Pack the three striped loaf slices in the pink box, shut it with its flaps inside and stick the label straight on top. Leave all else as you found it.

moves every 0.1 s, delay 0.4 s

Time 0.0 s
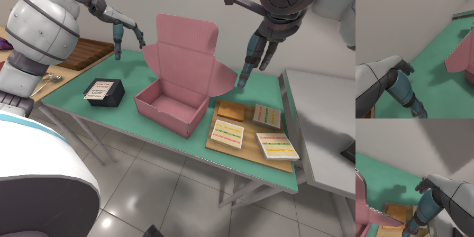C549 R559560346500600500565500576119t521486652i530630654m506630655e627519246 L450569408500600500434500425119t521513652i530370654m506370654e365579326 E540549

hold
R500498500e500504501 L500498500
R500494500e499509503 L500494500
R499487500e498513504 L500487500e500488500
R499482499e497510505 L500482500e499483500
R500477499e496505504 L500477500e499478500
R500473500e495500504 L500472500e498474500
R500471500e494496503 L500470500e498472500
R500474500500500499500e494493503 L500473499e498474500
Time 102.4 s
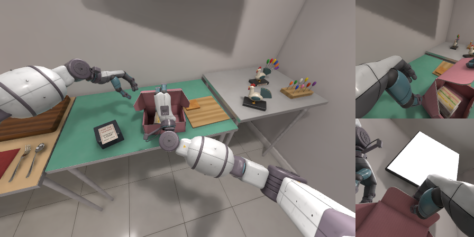C546 R483599386491512599500401512000t522547652i530567655m506568654e597634291 L439610406551586494473510404051t522478653i530407655m506407654e357567281 E492546

R499523508505500500500
R499521510502500500500
R499516508i500497499
R499512506m500497498
R499508504i500495498
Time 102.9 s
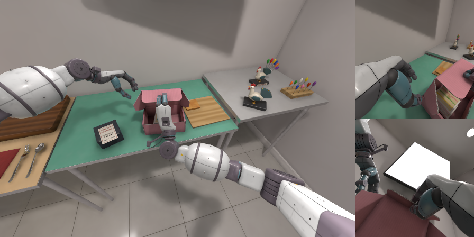C546 R483609386491497600501400497001t522546653i530567654m506567654e595636288 L439610406551586494473510404051t522478653i530407655m506407654e357567281 E492546

hold
hold
hold
R500501502t500503499i500497499m500497499
R500497501t500501500i500500501m500499500
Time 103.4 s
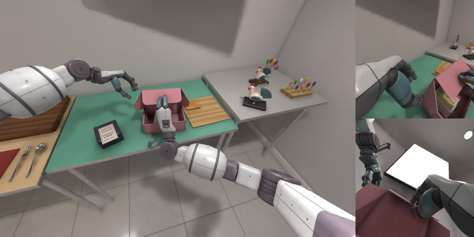C546 R482613389491495599501400495007t522543653i530570655m506571655e593637289 L439610406551586494473510404051t522478653i530407655m506407654e357567281 E492546

R500490500498500500500t500499500i500501500m500501500e503496503
R500484500497500500500 L500500500501500500500
R500479504495500500500t500498500i500500499m500502500
R499480508494500499500t500498500i500500499
R498479511493500499500t500495500i500504499m500506500
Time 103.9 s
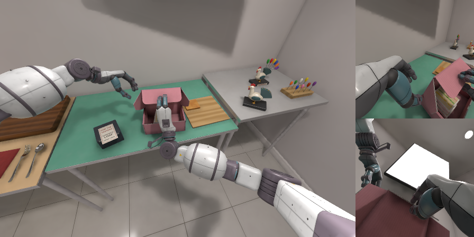C546 R482612388490495599501400495007t522544653i530571656m506571655e593637289 L439610406551586494473510404051t522478653i530407655m506407654e357567280 E492546

R498480512492500499500t500492500i500510499m500509499 L500501500501500500500
R499478509492500500500t500490500i500514499m500510499e500494508
R500475503492500499500t500490500i499516499m500509500e502493508
R502473493491499499500t500489500i500510500m500509500e506494504
R505473486488498499500t500490500i500506501m500509500e509495501 L500500499501500501500
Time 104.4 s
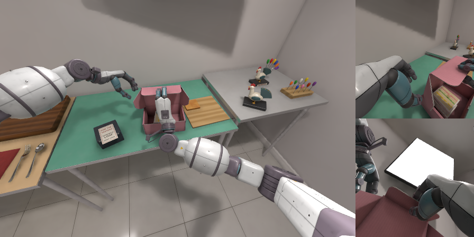C546 R482603392491505599500400505016t522539653i530575655m506576655e594635291 L439610406551586495473511404051t522478653i530407655m506407654e357567280 E492546

R511473486483496499500t500494500e517489504
R516475491477494498500t500498500e524479510
R521479498473491498500e531469515 L500500500
R524484503472490498500e536461518 L500500500501500500500
R530492510473489499500e543455515
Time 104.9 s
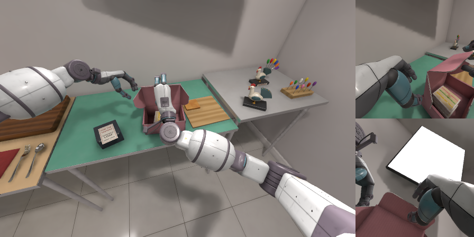C546 R483591390489522597499403522049t522523653i530593655m506592654e596632293 L439610405550586496473512405051t522478653i530407655m506407654e356567279 E492546

R534496517473488500500e549449510
R540501524473487501500e552445504
R543503527474487502500e551443500 L500500500501500500500
R543505528475488502500e545445498
R541504528476488503500
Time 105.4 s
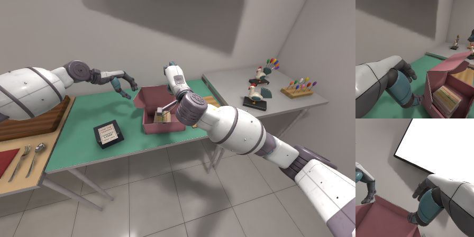C546 R494585390476561575489421561050t522522653i530593655m506593654e612616300 L439610405550586497473513405051t522478653i530407655m506407654e356567279 E492546

R539506528476488503500 L499500500
R536512529476488503500
R531518529477488503500e499488507 L500501500501500500500
R521527527480489504500e488506510 L500501500
R509537523484489505500
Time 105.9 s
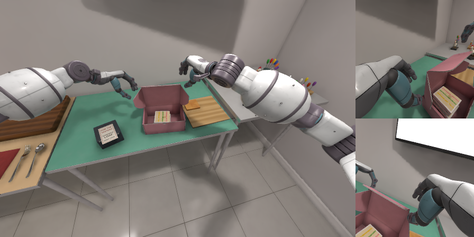C546 R513587401462585537475452584050t522522653i530593655m506593654e634590300 L439610405550586498473514405051t522478653i530407655m506407654e356568279 E492546

R499539518489491504500 L499500500
R494536514492493503500 L499499500501500500500
R493529508495495502500
R496519505497497502500
R499509503
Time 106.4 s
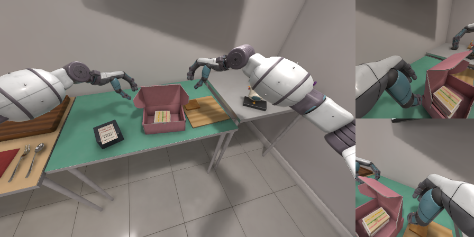C546 R524599411453588499459479589050t522522653i530593655m506593654e634584303 L439610405550586499473515405051t522478653i530407655m506407654e355568278 E492546

R500503501499500500500
hold
hold
hold
L500500500
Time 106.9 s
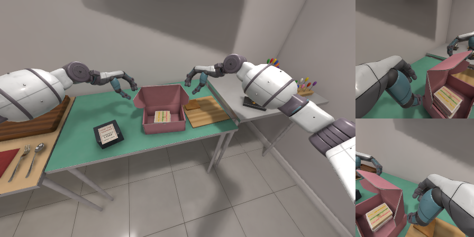C546 R521610415450586490454483587050t522523653i530593655m506593654e627590307 L439610405550586500473516405051t522478653i530407655m506407654e355568278 E492546

hold
R498500500501500500500 L503500499501500500500
R494500499502500501500 L506500499502500501500
R488501496503500501500 L511501498503500501500
R485501495504500501500 L515500497504500500500
R482501494505500500500 L518501496505500500500e500499500
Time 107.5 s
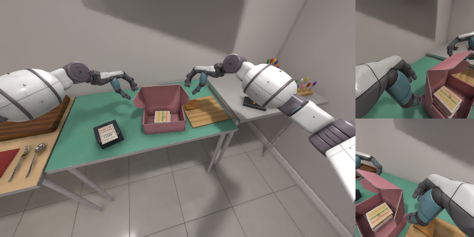C546 R521610414450586490454484587050t522522653i530593655m506593654e627590307 L439610405550586500473516405051t522478653i530407655m506407654e355568278 E492546

R481502493505499500500 L519501496505500501500
R481502491505499501500 L520501495504500501500
R482504489504500501500 L520503493504500500500
R483505488505500501500e502505496 L520505493506500500500
R483506488507500501500 L518506493508500501500
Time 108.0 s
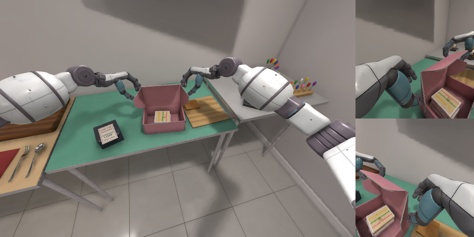C546 R515610413450586495454478586050t522522653i530593655m506593654e626592307 L445611404549587505472521406051t522478653i530407655m506407654e355568277 E492546

R487507492508500501500 L514507494507500501500
R491505495506500501500 L510505497505500500500t500499501
L505503499503500500500
hold
R500501500
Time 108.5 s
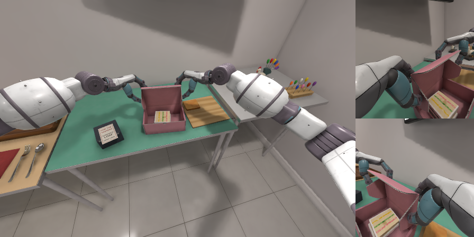C546 R506612408449586503454469583050t521523653i530593655m506593654e626595305 L454613401548587514472530409051t521478653i530407655m506407654e355569277 E492546

hold
hold
R498502501502500500500t500501500i500496500m500497500 L502502501501500500500t500498499m500503500
R496503501503500500500i500492500m500493500 L504503502503500500500m500506500e501500501
R493505500505500501500i500494500m500490500 L507505502505500500500m500509500
R491506500507500501500i500499500m500495500 L509505503507499501500i500501500m500499500
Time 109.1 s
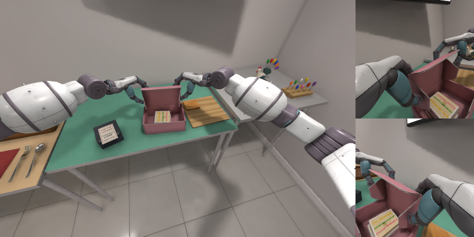C546 R504613407448585507454466582050t521523653i530593655m506593654e626596304 L456614401548586517472534410050t521477654i530407655m506407654e355571276 E492546

R488508500509500501500m500495500 L511507503509499501500t501495500i500503500m500497500
R487507501509500501500t501504500i500496499m500501500 L512506504509500501500t501494500i500504500
R487505500507500501500t501507499i500493499m500500499 L512506504507500500500t501494500m500501500
R488503500505500501500t501507499 L512503503506500500500t501494499i500505499
R489502498505500501500t501507499i500494499m500498499 L511503501505500500500i500505499m500503499
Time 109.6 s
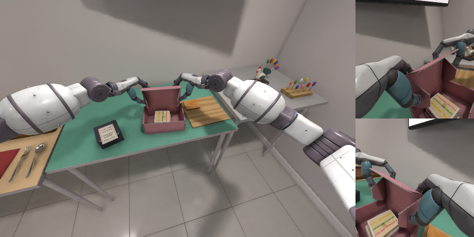C546 R502615408448584512454460579043t521523653i530588655m506584654e626599303 L458615402547585522472539412046t521476653i530407655m506414654e355572277 E492546

R491502497505500501500m500498500 L509501500506500501500t501496500m500502500
R494503494507500501500m500498500 L507502497507500501500m500502500
R497504493509500501500t500504500i500496500 L505503493508500501500t501496500m500502500
R499506490510500501500m500498500 L503504491510500501500t500496499i500502500m500502500
R500506489511500502500i500496499 L502505490512500501500t500496499i500503500m500502500
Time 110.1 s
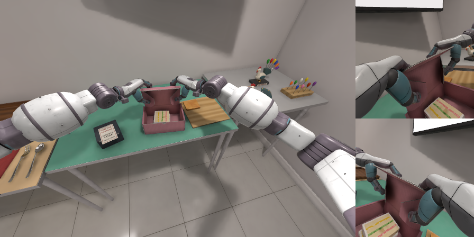C546 R497616408447582522454451574035t521528653i530583654m506584653e623604302 L464617403546582532472548417037t521469652i529413654m506412654e358581276 E492546

R501508488513500502500t499503500i500494499m500497500 L502507489513500501500
R501509488514500502500 L502507488514500501500t501497500m500501500
R501510488515500501500t499503499m500498500 L503508488515500502500t501497500i500503500m500501500
R501512488515500501500t499504499i500494499m500498500 L503510488516500502500m500501500
R501513488516500502500 L502511488517500502500t501496500i500503500m500502500
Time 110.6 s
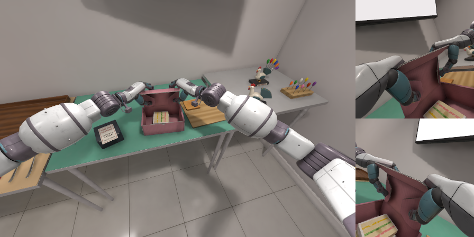C546 R496617405445577534456440566028t522532653i529581654m506581653e623610296 L466618401545578544471560425032t521467652i529415654m506415654e360593271 E492546

R501514488517500502500i500494499 L502512488517500502500i500503500
R501515489517500502500t499502500 L502513489517500502500t500496499i500504499m500502500
R502514490515500502500t499500500i500496499 L502513490515499502500t500496499i500505499m500502500
R501512493512500501500t499499501i501497500 L500511493512499501500t500496499
R501509496508500500500t499498501i501498500m500501501 L500507496508500501500
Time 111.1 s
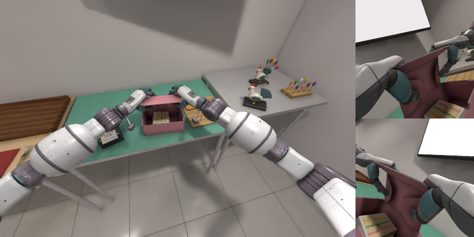C546 R496621400444564552458424549023t521534652i529579654m506577653e623623284 L467621395543565562469576443029t521465653i529416654m506417654e365614257 E492546

R500505499504500500500 Lm500501500
Rt500499500i500498499
Lt500500501i501501500
Lm500499500
R500502501i500498500 L500501500
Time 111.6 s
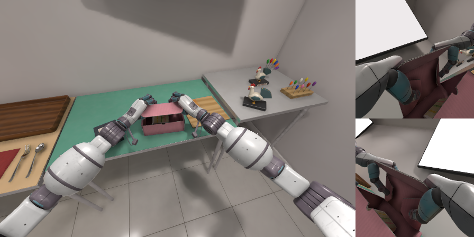C546 R497625396442550565460414530025t521533653i530579655m506577654e619632273 L467625391542550576467586461024t521463652i529418654m506420654e375630245 E492546

Lt500498499i500502500m500501500
hold
Lt500499500
Ri500498499 Li500501500
R502500501i500499500 Lm500499500
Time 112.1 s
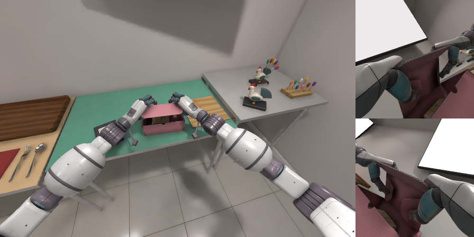C546 R497625396442549566460413529028t521531653i530580655m506578654e619633273 L467626391542550576466586462025t521464653i530418654m506419654e376631245 E492546

R504500502t500499500i500501500 Lt501500500
R509499502m500501500
R513498503t500499500m500502500
R516496503t500499500i500500499m500502500 Lt499500500
R517496504t500497500i500502500m500504500
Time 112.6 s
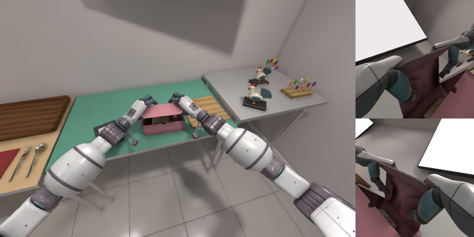C546 R498625396442549566460413529029t521531653i530582655m506578654e619632273 L467626391542550576466586462025t521464653i530417655m506420654e376631245 E492546

R519494505t500494500i500508500m500509500
R521491507t500491500i500510500m500512500 Lm500500501
R524486508499501500500t500490499i500511499m500512500 L500501500
R524482508496502498500t500491500i500510500m500511500
R518474502488506495500t500491500i500510500m500511500
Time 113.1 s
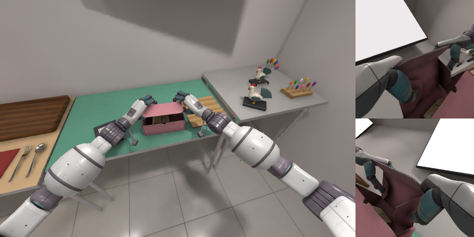C546 R505624397442549566460413529036t521527653i530584655m506582654e625628273 L467626391542550576466586462027t522465653i530416655m506420654e375631245 E492546

R510467494481510492500t501491500i500510500m500510500
R503464487476512490500t501495500e498494511
R500465486475513488500t500499500e494488524
R496468487475513488500t500501500e486484538
R489474488475513488500e475484547
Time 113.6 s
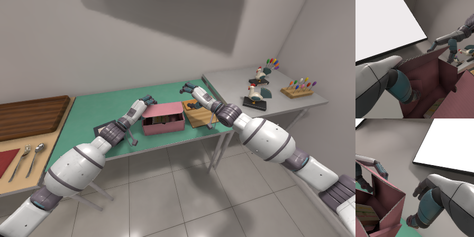C546 R515616399448558563458418540068t521512653i530601655m506601654e633619274 L467626391542550576466586462027t521465653i530416655m506420655e375631245 E492546

R478482489474513489500e461486556
R467486491474514488500e446485562
R458494491474513488500e434484563 L500502500500500500500
R454494492475513488500e428480561 L499500501
R453497492474513488500
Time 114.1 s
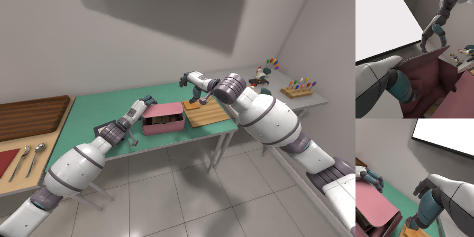C546 R514602392472588540459452578075t521510653i530606655m506605654e628614287 L467626391542550576466586462027t521465653i530416655m506420655e375631245 E492546

R454499492475512488500
R458508494479510490500 L500500500
R464520494485507492500e457486519
R475527496492504496500e483490509
R485527498e497497502
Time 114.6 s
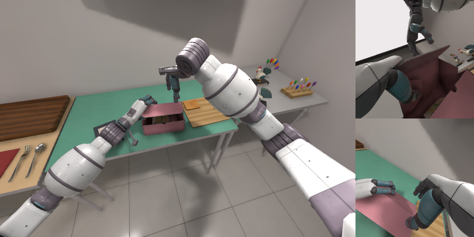C546 R494599385494600501475498597075t521510653i530606655m506605654e598606316 L467625391542550576467586462027t521465653i530416655m506420655e376631245 E492546

R493524499
R496516499500500500500
R497506500
hold
hold
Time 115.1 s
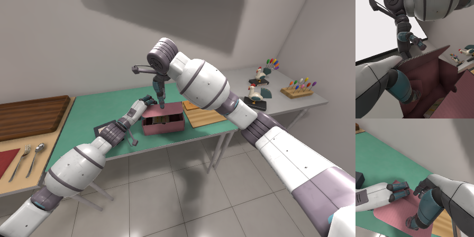C546 R481609383503598482484518597075t521510653i530606655m506605654e580600326 L467626391542550576467586462027t521465653i530416655m506420655e376631245 E492546

hold
R501503501 Li500502500
R500505501 Li500501500
R501510500 Lt500501500i500499500
R501512500 L498500500m500499500
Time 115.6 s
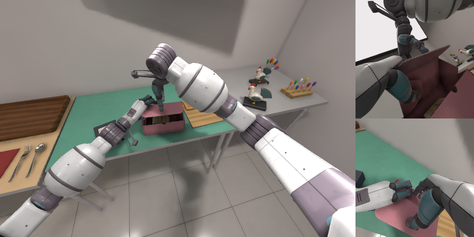C546 R480612382503598482484518597075t521510653i530606655m506605654e579602325 L467626391542550576467586462027t521465653i530416655m506420655e376631245 E492546

R501511500501501501500 L493499499t500501500i500499500m500498500
R500507501 L487498498t500501500m500498500
R500504500 L483497498t500503500i500497500m500496500
Rt500501500 L482496498t499507500i500494500m500493500
L480494499t499511499i500492499m500490500
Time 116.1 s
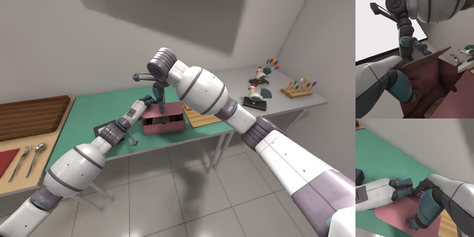C546 R480615383503598482484518597075t522510653i530606655m506605654e580604324 L467626391542550576466586462030t522466654i530414655m506419655e375631245 E492546

L478492501t499511499m500492500
L474488504t500508499i500498500
Rt500502500 L473487508500502502500t500502500
L479489513498505504500t500497500i500501500
L486494518497508506500e473449529
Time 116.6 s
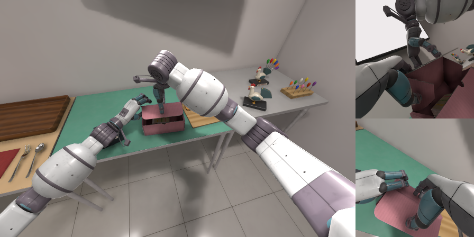C546 R480616383502599483485517597076t521509653i530606655m506606654e580605323 L458624390542550576466586462048t521477653i530407655m506410655e370627242 E492546

L490497520496509507500
L491499520496509508500
L491499520496509509500e486447535
L494500521495510509500e493451536
Rt499502501 L495500522495511509500e499455537
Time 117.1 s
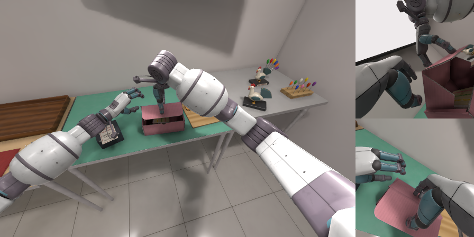C546 R480617383502599483485517597076t522510653i530606655m506606654e581605323 L448619396544554572459583463052t521478653i530407655m506407655e359611249 E492546

L497500522495511509500e504460537
L501503523494512511500e510465539
Rt500499500 L513509526493515514500e522467550
Rt500503499i499497500m500498500 L526515527492517516500e533467558
Rt500504499i499496500 L536520523493516515500e538471556
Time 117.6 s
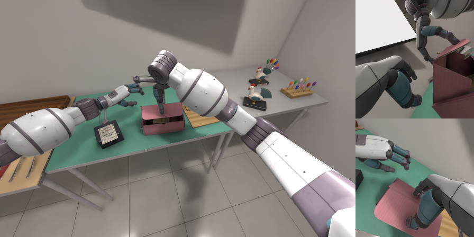C546 R480617383502599483485517597075t521511654i530606655m506606654e580605323 L445619406547564561441574467051t521478653i530407655m506407655e354587266 E492546

L540522518494514513500e540480549
L540521514494513511500
L536518511495511510500
L527514508497508508500
Rt500499500i500501500 L517510505498505505500
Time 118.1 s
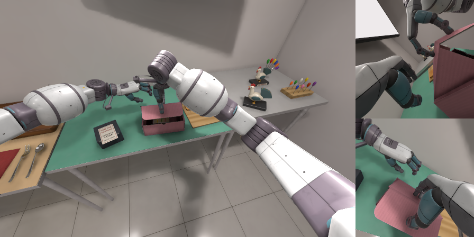C546 R480617383502599483484517597071t521512653i529603655m506605654e580605323 L455627417543580542419555478051t521478653i530407655m506407655e366572289 E492546

Rm500501500 L507504503
Rt500498500
Ri500501500 L499500500500500501500
Rt501500500
Rt500501500i500498500m500497500
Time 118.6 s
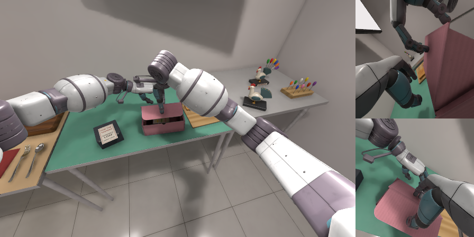C546 R480616383502599483484517597071t521513653i529603655m506605654e580605323 L469634421538587530410543488051t521478653i530407655m506407655e383568305 E492546

hold
R500501499502500500500t500505500i500496500m500496500 L501503499
R500502498504500500500t500506500i500496500m500496500 L501507499
R501505498509500501500 L502515497
R502507498515500502500 L502522496
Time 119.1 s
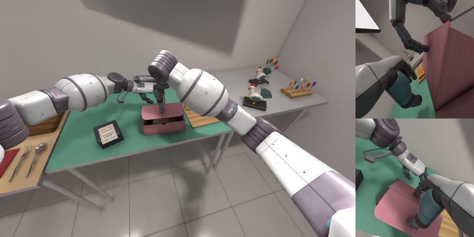C546 R480616383502599483484517597072t521512653i529603655m506605654e580605323 L469634421537588530410542488051t521478653i530407655m506407655e384567306 E492546

R502509497519500503500t500506500i500496500m500497500 L503525493500501499500
R501510497521500504500m500497500 L502522492
R500509499521500504500t500505500i500496500m500497500e522513483 L502515493
R500509500521500504500t501505500i500496500m500496500e521513483 L500510495
R501509501521500504500t501505500i500497500e519514482
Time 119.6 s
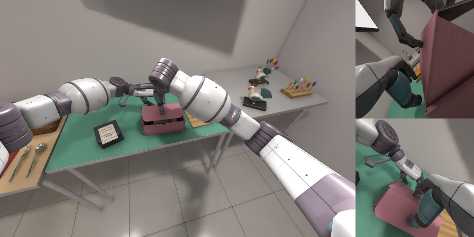C546 R481618383500600498484502599064t521516653i529600655m506601654e584607320 L470641419537588530410542488051t521478653i530407655m506407655e385570306 E492546

R500510502521500504500t501505500i500497500m500497500e516516481 Lt502500501
R500509504520500503500t501505500i500497500m500497500e514514482 L501508499i501502500
R500506504513500502500t501505500
Lt503499500
R500501503 Li501503500
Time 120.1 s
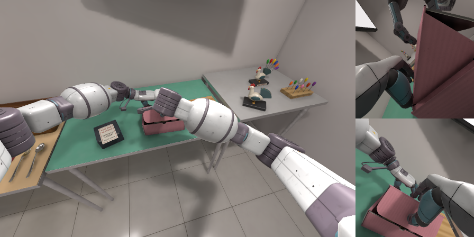C546 R481622384494594533486467593054t521521653i529594655m506596654e594614312 L470645418538588529410542489051t520477653i529406655m506407655e385574305 E492546

hold
R500501501500500500500 L500501501500500500500i501504500
Lt503500500
Rt500505499i500496499m500497499
hold
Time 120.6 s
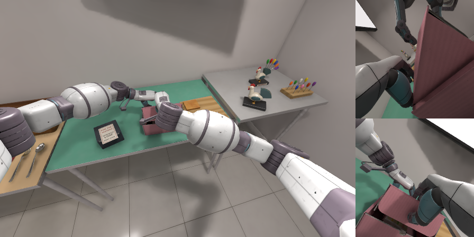C546 R480623385492588546486453587048t521524653i529591655m506593654e598618308 L470645418538588529410542489051t521477653i529405655m506407655e385574305 E492546

Rm500497500
Lt500500501
R500503503504500501500 L500505499t499500500
R500506505510501502500 L501509498501500500500
R500511503516501503500t501502500 L501510497
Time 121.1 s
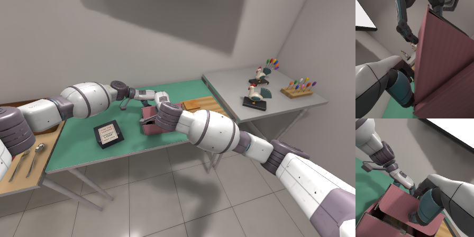C546 R480623384492588546486453587043t521526653i529589654m506591654e598618307 L470645418538588529410542489050t523477653i530407655m506407655e385573305 E492546

R501516499519501503500e509517479 L501510498501500500500
R502520495518500503500
R501519494514500502500t500503500i501498500m500498500 L501509499501500500500
R501513497 Lt501501500
R500506501503500500500
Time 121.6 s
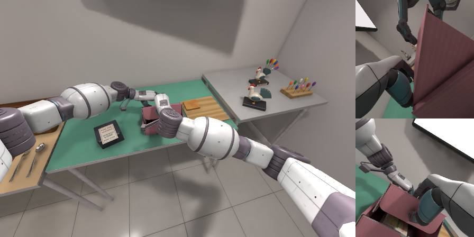C546 R480624385491581558489441580041t521528652i529588654m506590654e599621304 L470645418538588529410542489050t521477653i529407655m506407655e385574306 E492546

R500502503t500503500i500498500
Rm500499500
R500501501 L500501501500500500500
Ri500498500 Lt502501500
Rt501504500i500497500m500498500
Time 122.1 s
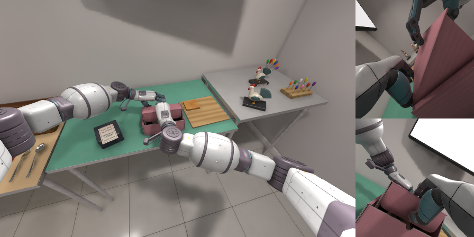C546 R481629383489570571490429569039t521528652i530587654m506588654e601627297 L470645418537588529410542488050t521477653i529407655m506407655e385574305 E492546

hold
Li501500500
R500503501 L500503499
R501507499502500500500t500503500i500498500 L500506498501500499500
R501510498503500501500t500501500i500499500m500499500 L500507498t500499500
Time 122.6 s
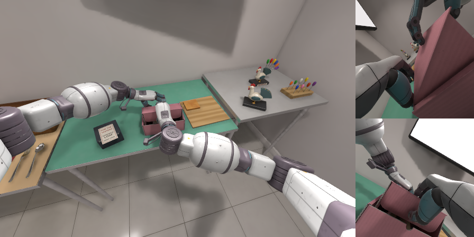C546 R481629383489570571490429569038t521529653i530587654m506588654e601627296 L470645418537588529410542488050t522478653i530408655m506407655e385573305 E492546

R501509499 L500507498
Rt500501500m500500499 L500507498501501500500i500500499
Rt500501500i499500500
Rt500501500 Lt500501500
R500502502t500501500i500501500m500500501 L501506499501500499500
